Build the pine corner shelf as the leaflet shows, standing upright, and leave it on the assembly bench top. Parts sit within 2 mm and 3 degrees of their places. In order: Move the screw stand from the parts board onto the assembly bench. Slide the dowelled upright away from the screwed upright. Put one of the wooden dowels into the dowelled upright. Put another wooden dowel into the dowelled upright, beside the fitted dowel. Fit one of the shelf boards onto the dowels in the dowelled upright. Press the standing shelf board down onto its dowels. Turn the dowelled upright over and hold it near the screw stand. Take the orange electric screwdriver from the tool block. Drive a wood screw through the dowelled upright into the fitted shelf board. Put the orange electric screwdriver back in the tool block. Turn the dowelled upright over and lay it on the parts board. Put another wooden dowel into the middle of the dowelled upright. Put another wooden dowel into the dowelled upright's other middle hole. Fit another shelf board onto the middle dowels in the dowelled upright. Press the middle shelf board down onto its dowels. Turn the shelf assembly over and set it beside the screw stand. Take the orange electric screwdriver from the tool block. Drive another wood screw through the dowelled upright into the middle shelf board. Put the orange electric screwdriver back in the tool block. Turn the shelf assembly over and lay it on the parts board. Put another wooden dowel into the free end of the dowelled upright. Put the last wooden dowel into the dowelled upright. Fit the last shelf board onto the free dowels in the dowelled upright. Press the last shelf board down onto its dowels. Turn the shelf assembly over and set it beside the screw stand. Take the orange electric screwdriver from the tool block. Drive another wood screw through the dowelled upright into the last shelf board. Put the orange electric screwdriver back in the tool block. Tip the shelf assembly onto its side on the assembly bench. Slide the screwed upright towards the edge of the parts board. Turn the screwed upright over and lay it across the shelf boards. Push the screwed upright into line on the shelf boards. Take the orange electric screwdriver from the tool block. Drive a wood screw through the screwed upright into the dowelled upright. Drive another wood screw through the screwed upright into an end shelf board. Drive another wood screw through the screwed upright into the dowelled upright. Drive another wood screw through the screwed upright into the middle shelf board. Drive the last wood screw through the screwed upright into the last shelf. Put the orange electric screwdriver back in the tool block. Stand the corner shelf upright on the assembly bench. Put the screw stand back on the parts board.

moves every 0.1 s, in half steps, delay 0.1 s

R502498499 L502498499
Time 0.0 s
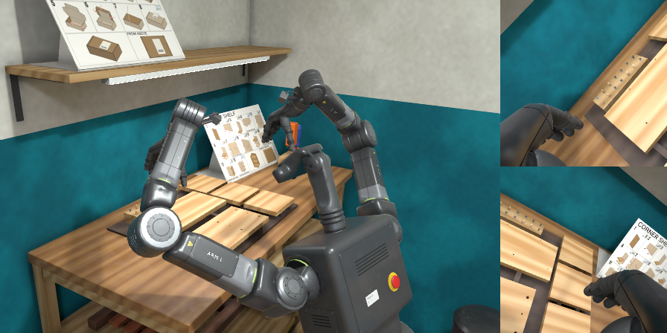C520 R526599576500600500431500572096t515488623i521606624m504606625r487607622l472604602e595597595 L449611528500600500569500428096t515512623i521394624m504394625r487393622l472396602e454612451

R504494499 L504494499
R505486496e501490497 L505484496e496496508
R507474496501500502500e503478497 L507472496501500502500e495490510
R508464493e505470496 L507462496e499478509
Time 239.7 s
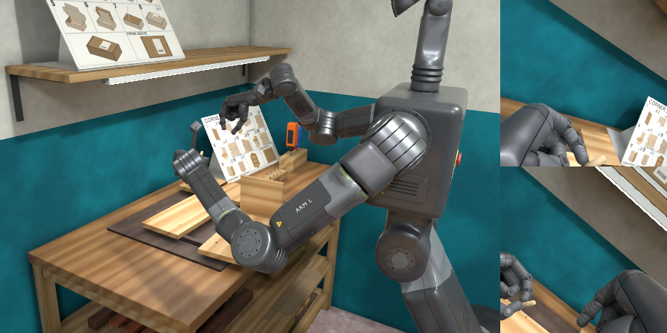C520 R487584563474596512413471541008t515530624i515564626m506544575r490541566l479539560e565590595 L466608557547532582588495452000t518465606i520447608m506456568r490458561l479460554e509617445

hold
hold
hold
hold
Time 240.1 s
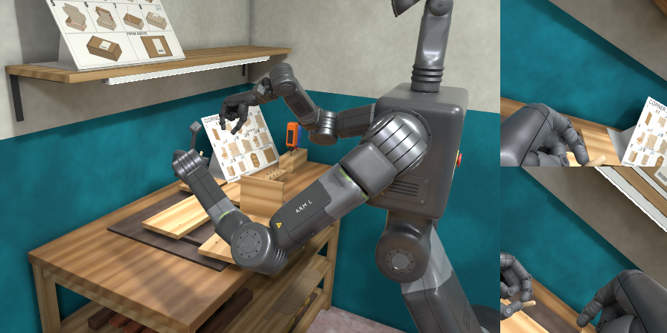C520 R487584562474596512413471541008t515530624i515564626m506544575r490541566l479539560e565590595 L466608556547532582588495452000t518465606i520447608m506456568r490458561l479460554e509617445

R502506499e497520491 L502506499e504510505
R502522499e492552477 L502522499e507530508
R502540499e491576467 L502540499e508550512
R502550499e491586467 L502550499e508558512
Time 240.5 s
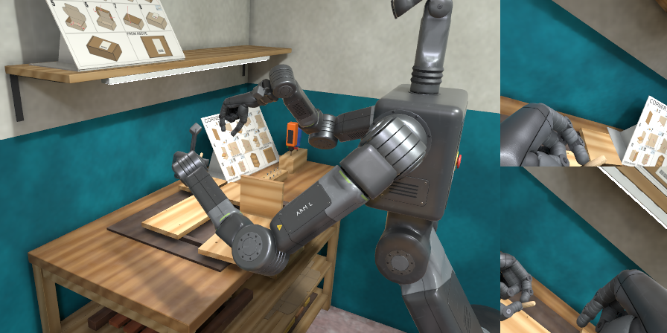C520 R487587562474596512413471541008t515530624i515564626m506544575r490541566l479539560e565595592 L466610556547532582588495452000t518465606i520447608m506456568r490458561l479460554e510619445

R502552499e493584468 L502552499e508558510
R502548499e492576471 L502546499e505554509
R503536501e488566470 L502534499e501550508
R504520499e481552470 L504518501e499542509
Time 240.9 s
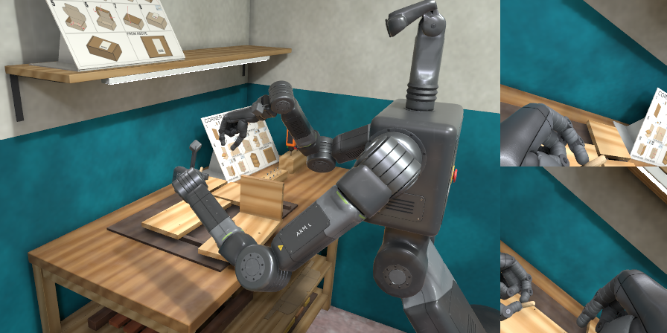C520 R487598562474596512413471541008t515530624i515564626m506544575r490541566l479539560e563612586 L466621556547532582588495452000t518465606i520447608m506456568r490458561l479460554e512632447

R504504499e485530475 Le498522507
L502494499
hold
hold
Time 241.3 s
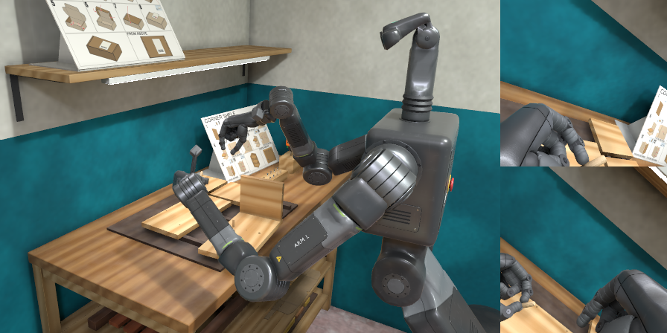C520 R487600562474596512413471541008t515530624i515564626m506544575r490541566l479539560e560619581 L466623556547532582588495452000t518465606i520447608m506456568r490458561l479460554e512637448

hold
R500520500500502500500e510504509 L514512510506500504500
R496542501499506498500e520506521 L528526520514502510500
R494560502499508498500e525504530 L539538529522504514500
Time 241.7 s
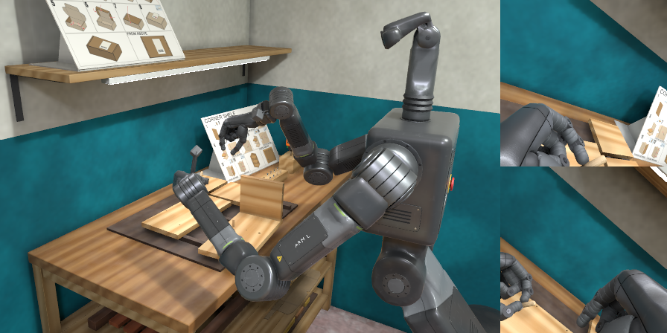C520 R487602562474596512413471541008t515530624i515564626m506544575r490541566l479539560e561620582 L467624557546532583588497452000t518465606i520447608m506456568r490458561l479460554e513638448

R492564503497508499500e526500533 L545540533525504517500
R493568504497508497500e524502528 L545544533525502517500e542530511
R491564505497508499500e519510512 L543540532522502516500e529520505
R491552505 L534534524517502513500e522514507
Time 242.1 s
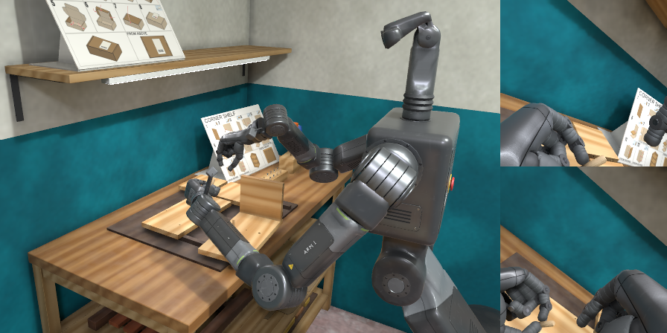C520 R485615563477596513416474547008t515530624i515564626m506544575r490541566l479539560e566620588 L475633564546523586586515451000t518465606i520447608m506456568r490458561l479460554e522645451

R493540504 L525524517514502510500e525514517
R497520503500500500500 L516514509
R500506500
L502498499501500502500
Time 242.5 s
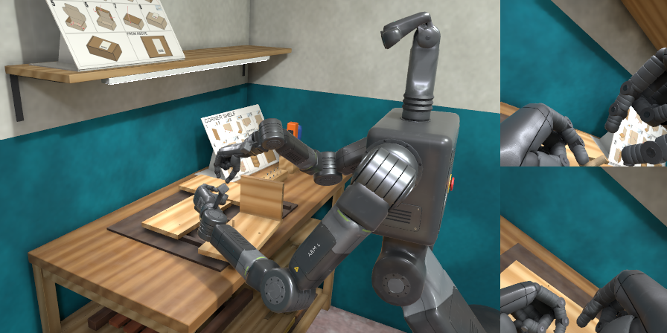C520 R483624564477597513416474548008t515530624i515564626m506544575r490541566l479539560e569623588 L480639568545517588584525452000t518465606i520447608m506456568r490458561l479460554e527647453

hold
hold
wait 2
L504496501
R503498501
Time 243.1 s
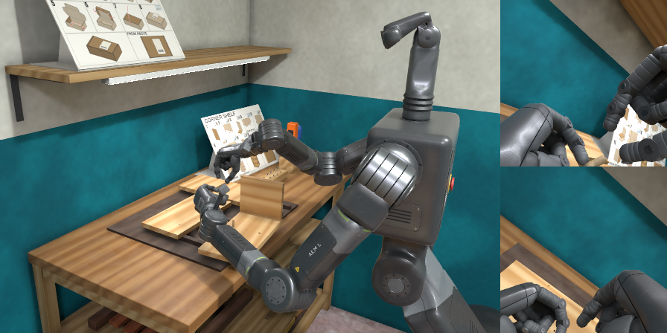C520 R483624564477597513416474548008t515530624i515564626m506544575r490541566l479539560e569623588 L480639568545517588584526452000t518465606i520447608m506456568r490458561l479460554e527648454

L504498501
hold
hold
hold
R506500506487496505500
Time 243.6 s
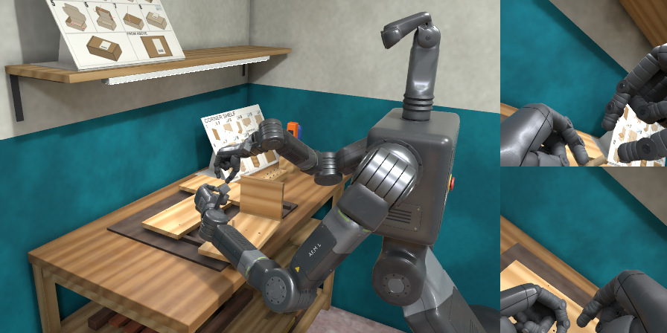C520 R483625564477597513416474548008t515530624i515564626m506544575r490541566l479539560e569623588 L481639568545517588584526452000t518465606i520447608m506456568r490458561l479460554e527648454

R510502516474492511500
R513504521468490513500
R513504521469490515500
R511504520469490515500
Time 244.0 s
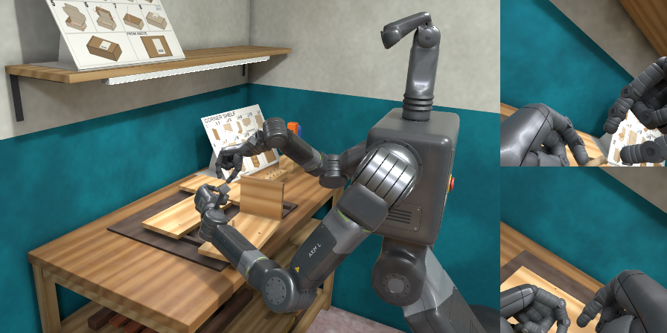C520 R484625566472596497416476548008t515530624i515564626m506544575r490541566l479539560e576627591 L481639568545517588584526452000t518465606i520447608m506456568r490458561l479460554e527648454

R511504520468490513500
R510504518468490513500
R510502516473490514500
R506502511484494508500
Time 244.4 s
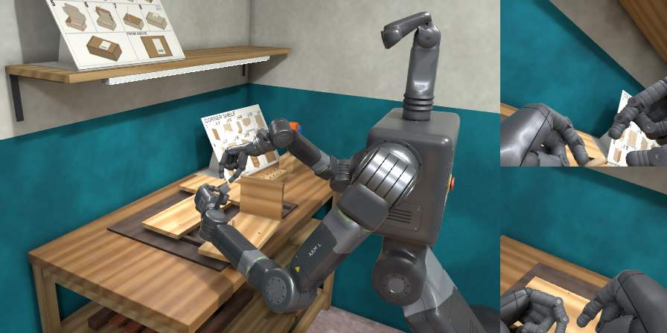C520 R486626570464589474414479547008t515530624i515564626m506544575r490541566l479539560e587632594 L481639568545517588584526452000t518465606i520447608m506456568r490458561l479460554e527648454

hold
R501498497498500501500
R501498497
hold
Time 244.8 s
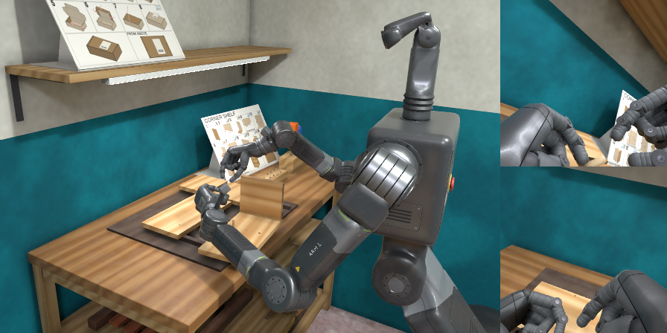C520 R487626571461586466414479546008t515530624i515564626m506544575r490541566l479539560e590634595 L481639568545517588584526452000t518465606i520447608m506456568r490458561l479460554e527648454

L502496499
L505488502490496497500
L510480505486494496500
L511474502489494498500
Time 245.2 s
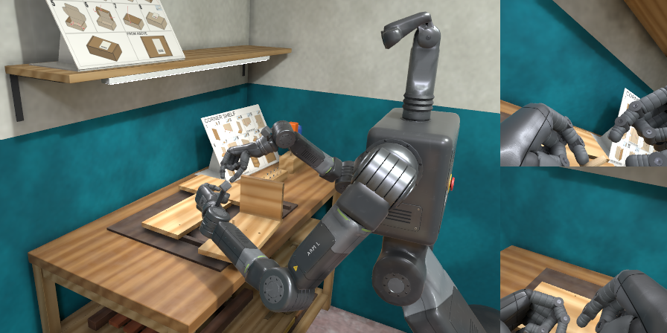C520 R487626571461586466414479546008t515530624i515564626m506544575r490541566l479539560e590634595 L481637569544520588585523452000t518465606i520447608m506456568r490458561l479460554e526647452

L512476504493496498500
L511474507e491494499
L511478507e494496502
hold
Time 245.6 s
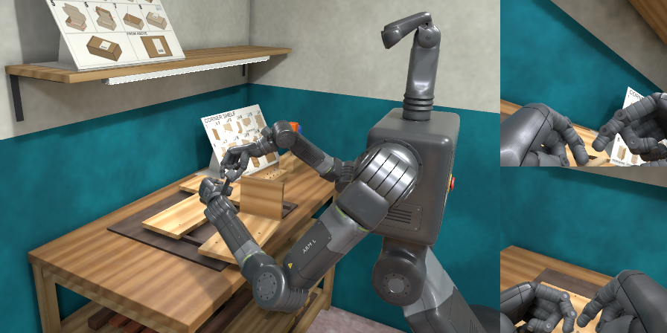C520 R487626571461586466414479546008t515530624i515564626m506544575r490541566l479539560e590634595 L484633570542524588586520453000t518465606i520447608m506456568r490458561l479460554e522645450

L502494499
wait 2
Rt500501500i500498500
Rt500504500i500496500
Ri500496500
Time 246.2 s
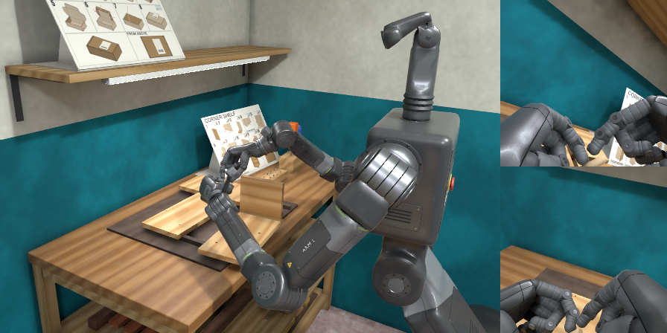C520 R487626571461586466414479546007t515531624i515563626m506544575r490541566l479539560e590634595 L484632570542524588586520453000t518465606i520447608m506456568r490458561l479460554e521644450

Ri500495500
Rt500503500i501495500
Rt500503500i501495500
Rt500503500i501495500
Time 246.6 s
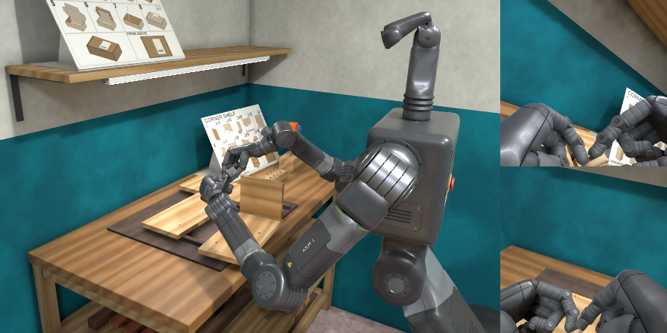C520 R487626571461586466414479546001t515535624i516558626m506544575r490541566l479539560e590634595 L484632570542524588586520453000t518465606i520447608m506456568r490458561l479460554e521644450

Rt500503501i500500499
Rt500501500i500497499
Rt501505498i501493497m500500498r500500499l500500499
Rt501509496i502487496m500500497r500500497l500500497
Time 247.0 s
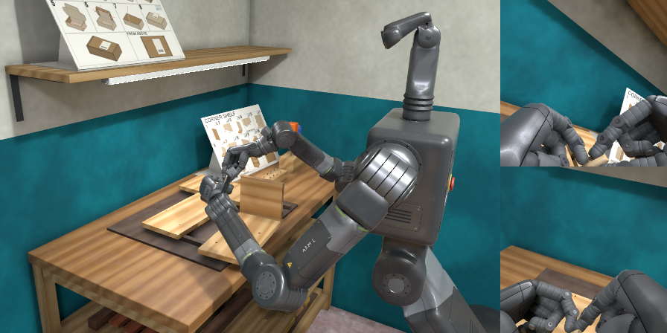C520 R487626571461586466414479546000t515536625i516557626m506544575r490541566l479539560e590634595 L484632570542524588586520453000t518466606i520447608m506456568r490458561l479460554e521644450

Rt501510496i502487495m500500497l501500497
Ri502488496m500500497r500500497
Rm500500497r500500497l501501497
Rm500500497
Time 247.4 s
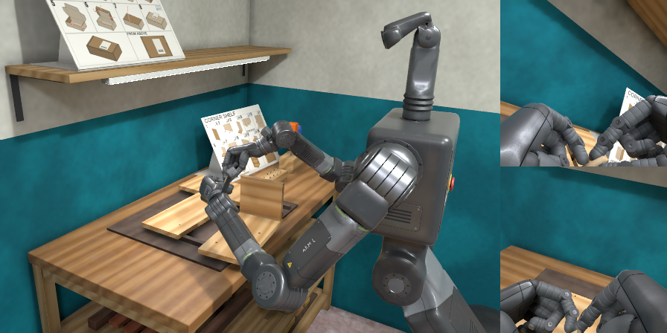C520 R487626571461586466414479546000t515537624i516555625m506544571r490541563l479539557e590634595 L484632570542524588586520453000t518466606i520448608m506456568r490458561l479460554e521644450

Rt500506498i501492497m500500497r500500497
Rt500503499i501495498m500500497r499500497l500500498
Rm500500497r499501498l500501499 Lt500499500
Ri501495499 Lt500499500i500501500
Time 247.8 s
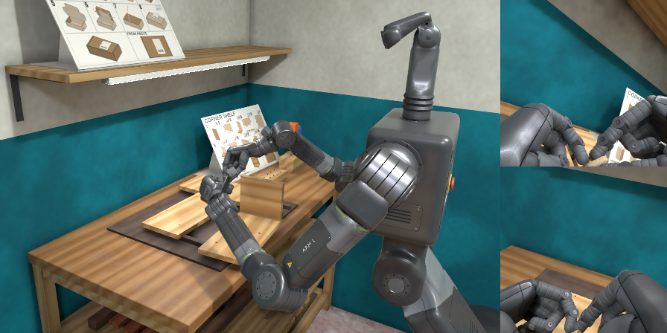C520 R487626571461586466414479546000t515536624i516555625m506544567r490541559l479540554e590634595 L484632570542524588586520453000t518466606i520448608m506456568r490458561l479460554e521644450

Rm500500499r500501500l500501500 Lt500501500i500499500
Li500498500
Lt500502500i500497500
Lt500503500i500497500
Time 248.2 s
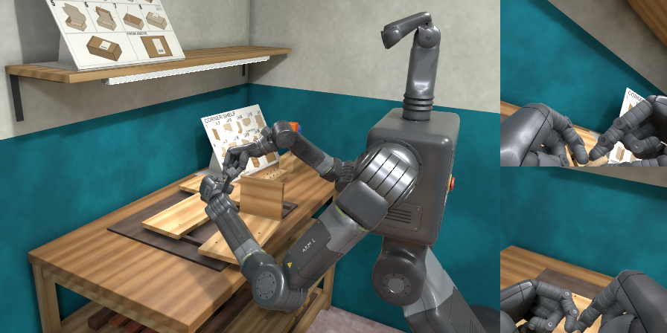C520 R487626571461586466414479546000t515536624i516555626m506544566r490541559l479541553e590634595 L484632570542524588586520453001t518467607i520447608m506456568r490458561l479460554e521644450

Lt500506501i499493500m500500501r500500501l500500501
Rt501505499m500500501l500500501 Lt499510501i498489500m500501504r500500502l500500502
Lt499506500m500501505
Lt500501499r500500502l500500502
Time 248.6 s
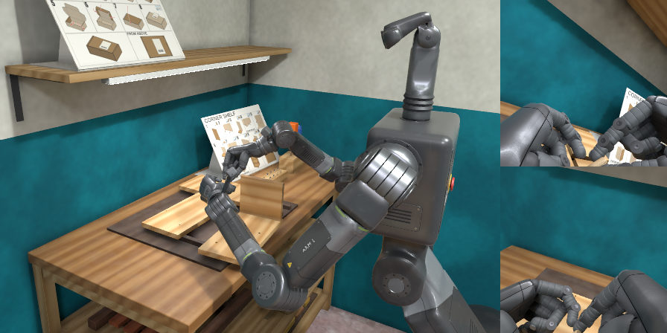C520 R487626571461586466414479546000t515536624i516555626m506544566r490541559l478541554e590634595 L484632570542524588586520453013t517475608i518438608m506456570r490458562l478460556e521644450

Lt500496499m500500503r500500502l500500502
hold
Lr500500502l500500502
Lr500501501
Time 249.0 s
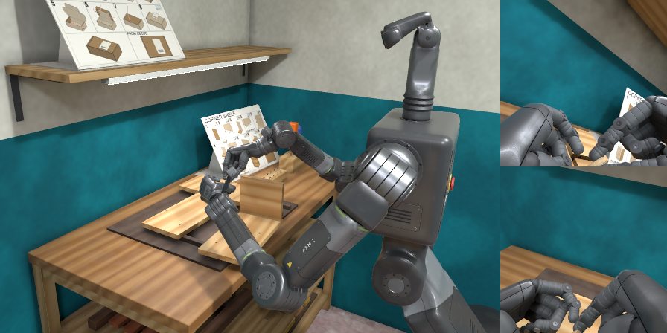C520 R487626571461586466414479546000t515536624i516555626m506544567r490542559l478541554e590634595 L484632570542524588586520453012t517472607i518434608m506457574r490459565l478460559e521644450

Lr500501501
L501500497r500501501l501501501
R504494499 L494506487
R505488502 L486516477
R508484504 L478524467
R508482504 L475528464
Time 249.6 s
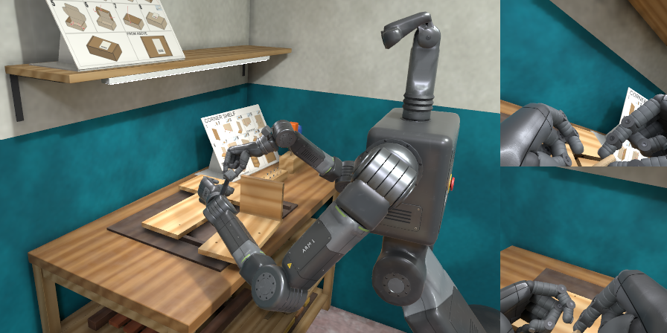C520 R487626571461586466414479546000t515536624i516555626m506544567r490542559l478541554e590633595 L482634568542524588586520453012t517472607i518434608m506457574r490460566l479461560e521644448

R508482504 L474528462
R508484504 L479524469
R507488502 L487514479
hold
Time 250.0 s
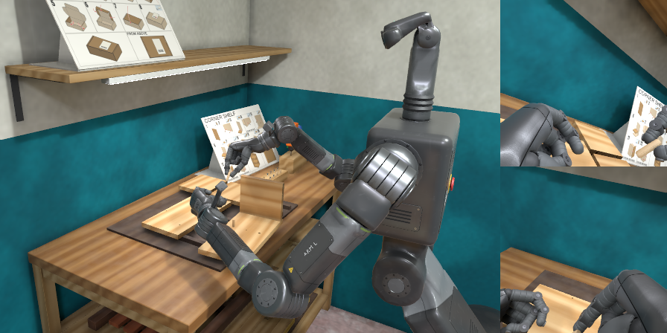C520 R488623572461586466414479546000t515536624i516555626m506544567r490542559l478541554e590632596 L477640561542524588586520453012t517472607i518434608m506457574r490460566l479461560e521645444

hold
hold
R504504494504496499500 L488498479
R511508490508490497500 L476496455
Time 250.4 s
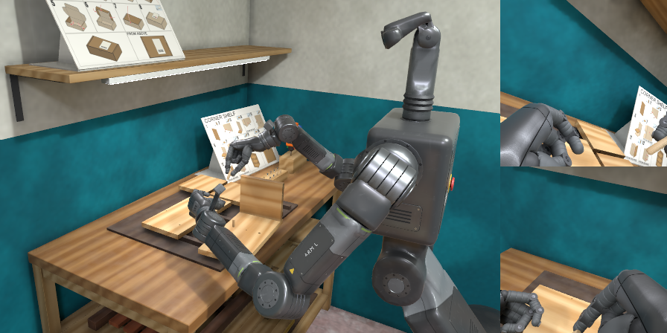C520 R489622572461586466414479546000t515536624i516555626m506544567r490542559l478541554e590632597 L476640560542524588586520453012t517472607i518434608m506457574r490460566l479461560e522645444

R516512484509484497500 L470494443496502508500
R518512479509482497500 L474492443491506516500
R521514476511480496500 L482488449486512522500
R523516475511478496500 L490482453484514527500
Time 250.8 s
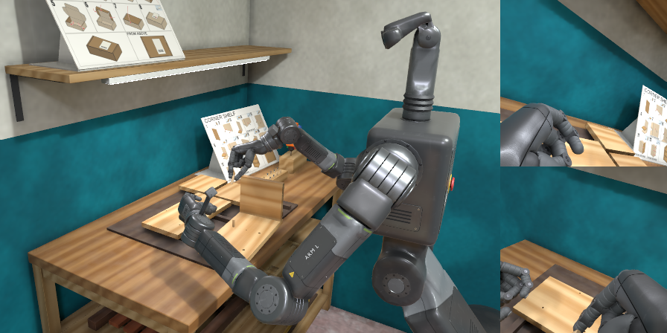C520 R492625569467589468409479535000t515536624i516555626m506544567r490542559l478541554e592632598 L470640549542531585583524450012t517472607i518434608m506457574r490460566l479461560e520643437

R526516476513476494500 L499478454483514529500
R528516476513476494500 L503478454483514529500
R527514474513476495500 L508476455483514529500
R525516474513478495500 L510474456484514527500
